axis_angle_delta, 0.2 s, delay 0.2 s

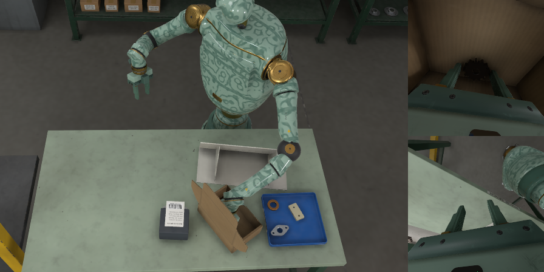R 405 -242 199, 15 23 -96, -99 1 -15, 51. L 544 415 17, 19 -3 -98, 15 99 0, 66. Base. Camera 1196 790 1699, -45 -36 -81, -70 71 7

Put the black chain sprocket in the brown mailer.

right position: 0.0 0.0 0.0
left position: -0.5 0.2 4.4; rotation: -0.65 0.75 0.13 0.3; gripper: 6.6
base: 0.0 0.0 0.0
